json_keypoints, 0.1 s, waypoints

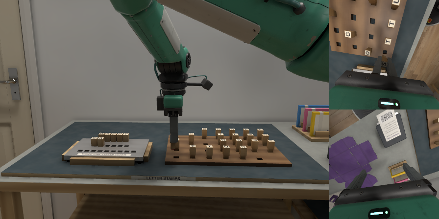R 574 64 246, 0 0 -100, 0 100 0, 110. L 336 613 83, 1 -1 -100, -97 -24 -1, 16. Base. Camera -357 418 320, 93 30 -22, 30 -95 -1
{"right": {"points": [574.4, 64.3, 366.0, 574.1, -0.9, 246.2, 574.1, 129.1, 245.9]}, "left": {"points": [334.4, 613.7, 202.8, 318.2, 608.2, 82.7, 353.0, 616.9, 83.0]}, "base": [0.0, 0.0, 0.000]}

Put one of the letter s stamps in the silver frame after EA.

{"right": {"points": [574.0, 64.3, 366.5, 573.9, -0.8, 246.6, 573.9, 129.2, 246.4]}, "left": {"points": [335.1, 638.2, 217.2, 326.3, 634.4, 97.2, 345.7, 639.1, 97.3]}, "base": [0.0, -0.5, 0.000]}
